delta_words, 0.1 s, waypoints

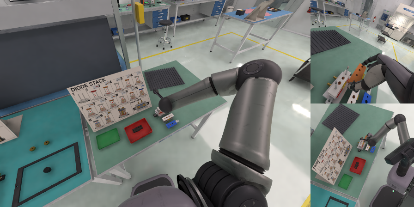R 87 531 418, -23 88 41, 87 0 49, 42, tips 15 2 104, 12 75 105, 6 38 53, -9 37 47. Base. Head -18 52. Camera 674, 0 79 61, 100 0 0

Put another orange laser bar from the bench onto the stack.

R left 16 up 6 near 4 tipaway 0 close 15t500519500i502482499m500500500r500498501 B500500500 E500499
